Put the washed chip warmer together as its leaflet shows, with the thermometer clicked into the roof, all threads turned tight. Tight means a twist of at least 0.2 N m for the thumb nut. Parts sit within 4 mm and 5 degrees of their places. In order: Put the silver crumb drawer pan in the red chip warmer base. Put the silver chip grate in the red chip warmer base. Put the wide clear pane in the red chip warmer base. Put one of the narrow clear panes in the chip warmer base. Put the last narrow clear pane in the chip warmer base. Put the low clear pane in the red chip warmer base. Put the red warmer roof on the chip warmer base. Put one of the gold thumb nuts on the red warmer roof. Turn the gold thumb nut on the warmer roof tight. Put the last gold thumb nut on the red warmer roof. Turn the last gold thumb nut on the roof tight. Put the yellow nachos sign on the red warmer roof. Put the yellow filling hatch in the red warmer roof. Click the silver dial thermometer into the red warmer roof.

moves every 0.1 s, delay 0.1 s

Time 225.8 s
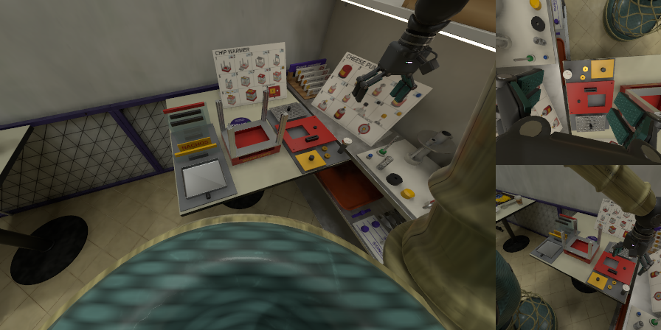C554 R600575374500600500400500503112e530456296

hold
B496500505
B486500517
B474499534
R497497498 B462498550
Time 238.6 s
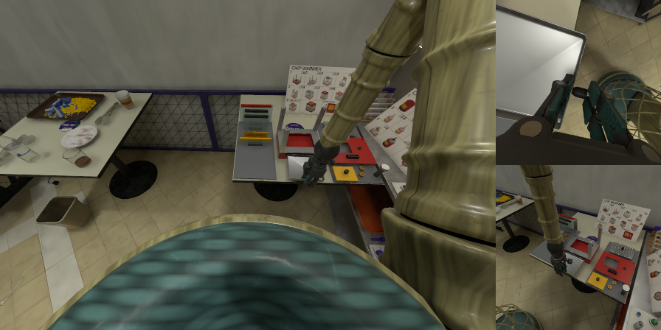C554 R570672354500600500492500400028e568494342

hold
hold
hold
R500500501
R499501502
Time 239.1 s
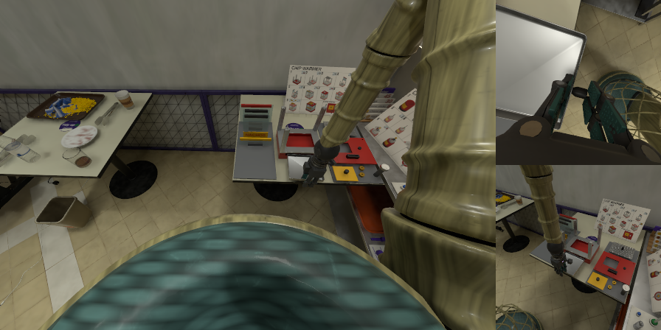C554 R570672355500600500492500400028e569494342

R499502503
R499502504
R499503504
R499503504
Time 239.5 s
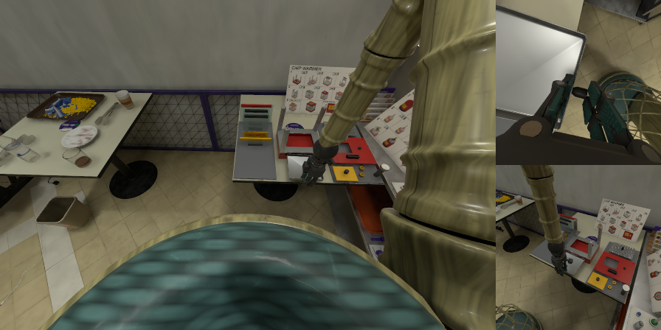C554 R569673356500600500492500400028e569496343

R499502504
R500502504
R500501504
R499501504
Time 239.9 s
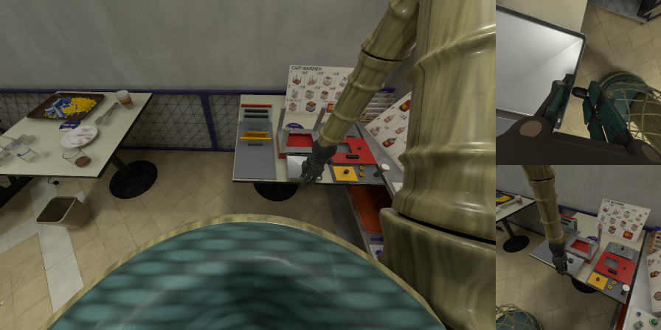C554 R569675358500600500492500400028e569497344

R498500504
R499499504
R500498504500499500500
R502498504
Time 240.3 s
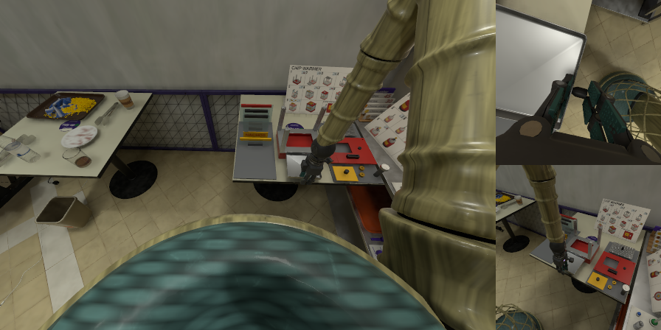C554 R569675360500600500492500400028e570498344

R503499504501498500500
R503499505
R502499503501498499500
hold
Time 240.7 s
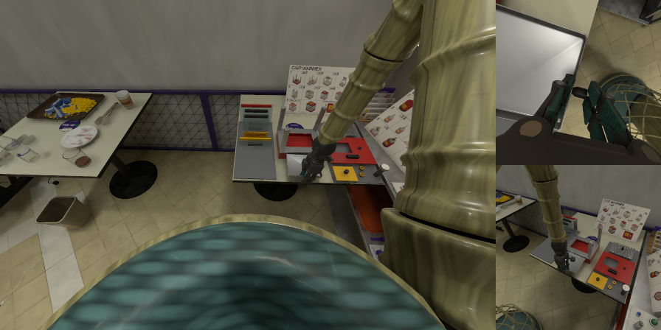C554 R570675361501600500495500400028e571498344

R500499500
hold
hold
R500499512
R500499525
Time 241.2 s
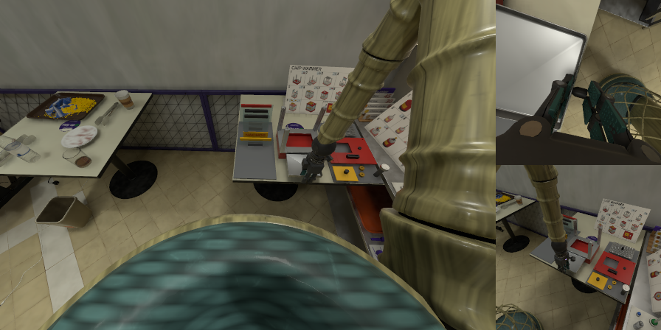C554 R571675363501600500495500400028e571498344

R501499533e513506501
R501499535e512507502
R501499536e510508503
R501499535e507509504
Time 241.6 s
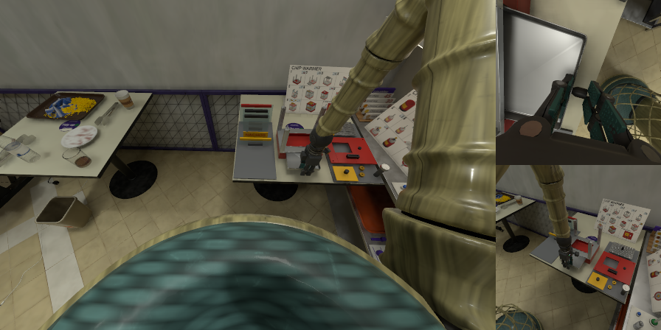C554 R571675376501600500495500400028e576501345

R501499531e506508504
R501499526e504506503
R500499519e502506503
R500499513e501504502
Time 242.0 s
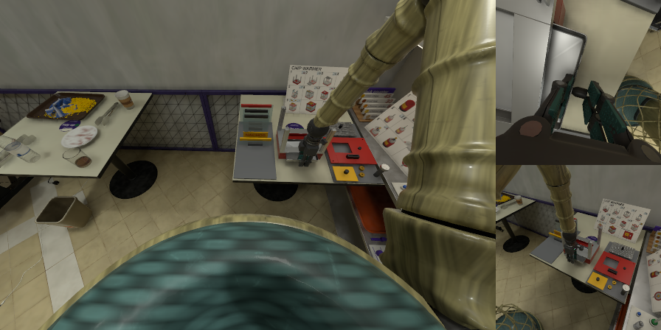C554 R572675389501600500495500400028e579505346

R500499506e500502501
R500499502e499501500
Re499500500
Re499499500
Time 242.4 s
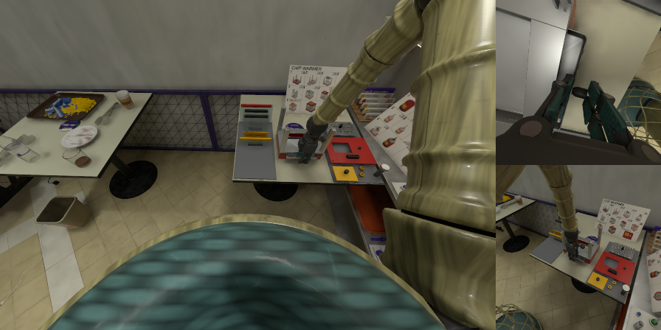C554 R572675391501600500495500400028e579505347

Re499500500
Re499500500
R500499500500500500510
R500499500500500500508
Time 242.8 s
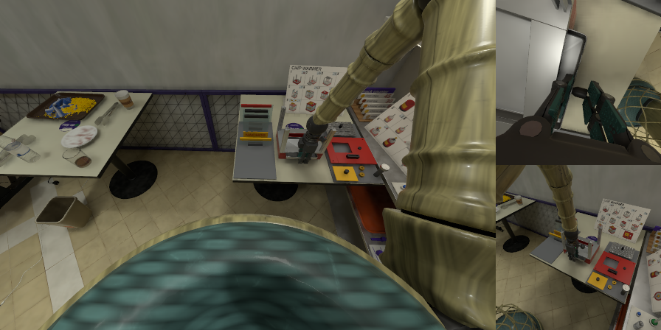C554 R572675391501600500495500400035e580505347

hold
hold
R499498498
R499490493500500501500
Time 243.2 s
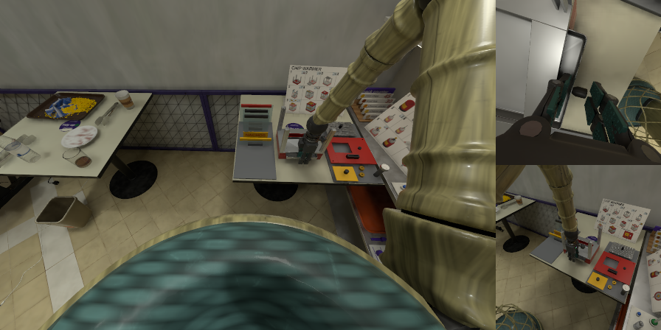C554 R572674391501600500495500400037e579505347

R499482485
R499488471
R499501463
R499513477
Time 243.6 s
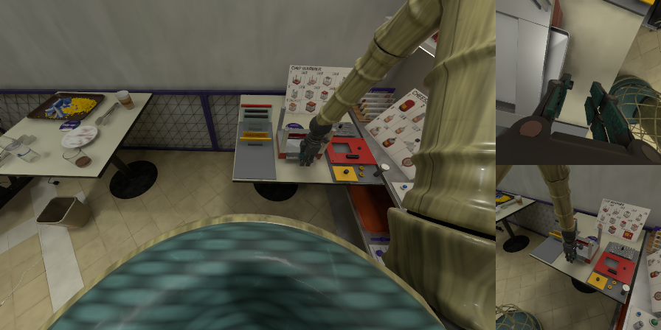C554 R572671380500600500495500400037e579499343

R499517497
R501512509
R501504513
R500499515
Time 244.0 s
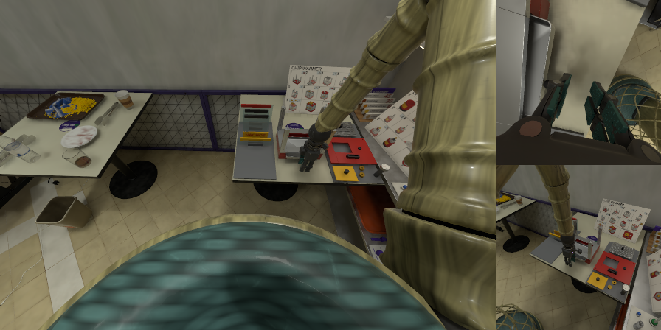C554 R572676382500600500495500400036e578503345

R499500515
R500501510
R500500504
hold
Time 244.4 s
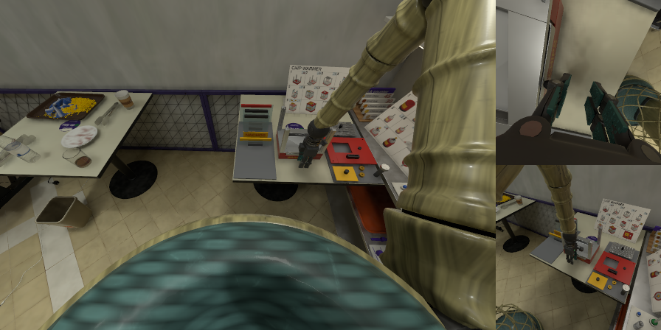C554 R572676386500600500495500400037e580505346

hold
R500500502
R500500504
hold
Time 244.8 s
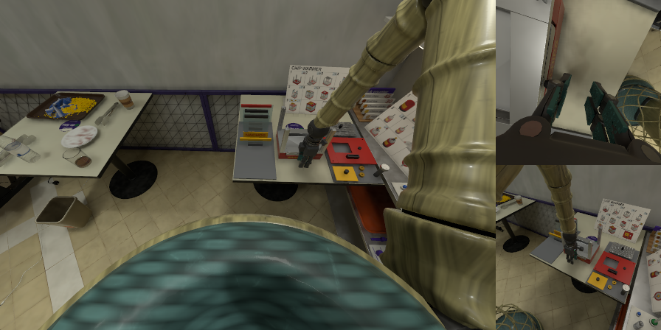C554 R572676387500600500495500400036e580505346

hold
R500485501
R500469502
R500454501
